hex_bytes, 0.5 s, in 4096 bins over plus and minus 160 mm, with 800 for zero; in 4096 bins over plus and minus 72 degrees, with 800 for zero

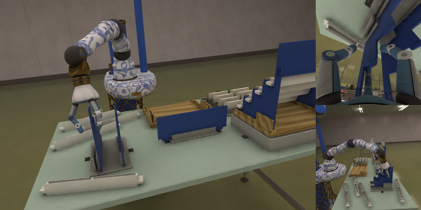R -255 329 676, 14 95 -28, 96 -7 26, 64, tips 0 -40 147, 35 20 147, -35 20 146. Base. Camera 492, -2 36 93, 100 7 0

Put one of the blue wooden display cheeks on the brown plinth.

8D97C5A7D8008008008C3800800800800800800800800800800800800
